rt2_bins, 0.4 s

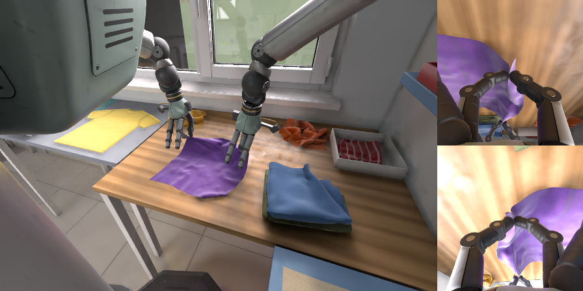R 407 -284 67, 6 9 -99, -91 42 -2, 0, tips 0 -3 141, 23 103 129, 0 13 144, -23 102 129. L 498 -67 69, -7 -20 -98, 92 -38 1, 0, tips 0 8 143, 23 -102 129, 0 -10 144, -23 -103 129. Base. Camera -160 -244 482, 81 8 -58, 6 -100 -5

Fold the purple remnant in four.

0 119 138 161 127 129 134 255 128 128 128 128 128 128 128 128 128 128 128 128 112 141 161 135 126 132 255 128 128 128 128 128 128 128 128 128 128 128 128 128 128 128
